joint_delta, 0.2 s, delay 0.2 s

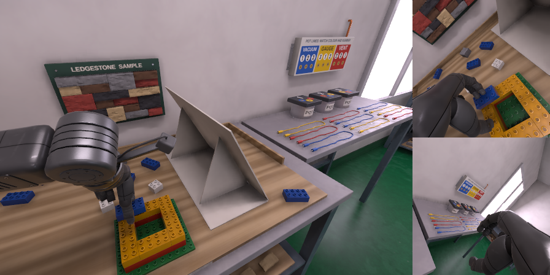R joints 151 71 -86 118 67 -96 56, 447 -370 359, 49 -18 -85, 80 -30 52, 50, tips 15 14 124, 24 79 125, 7 79 125, -10 40 66, -22 39 59. L joints 121 47 -90 125 80 -103 102, 440 186 106, -8 -5 -100, -88 -47 9, 50, tips 15 -15 125, 24 -79 126, 6 -79 125, -10 -41 62, -21 -39 56. Torso joints 179. Base. Camera 175 3 427, 88 4 -48, 4 -100 -1

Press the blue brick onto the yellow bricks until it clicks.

R499499499499499501500500t500500500i500500500m500501500r500500500l500499500 L467503477525462520528501t500500500i500500500m500500500r500500503l500500502 B500500500
